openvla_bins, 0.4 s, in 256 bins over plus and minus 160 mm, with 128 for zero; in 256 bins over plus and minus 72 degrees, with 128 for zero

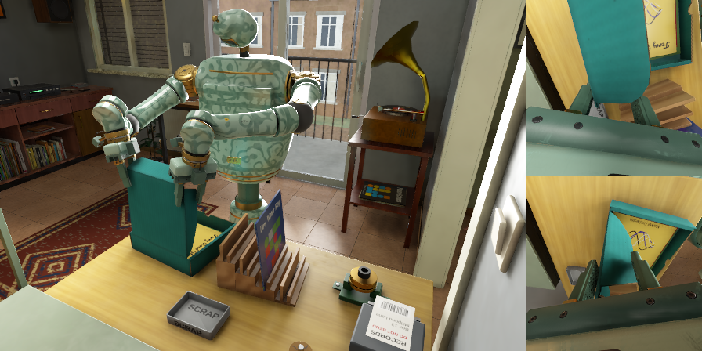R -396 15 1009, 20 95 25, 12 -27 95, 48. L -200 65 900, -23 85 48, 82 -10 56, 48. Base. Camera 662, 1 -91 -40

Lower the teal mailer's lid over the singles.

151 130 171 113 124 136 109 151 132 171 113 124 136 110 128 128 128
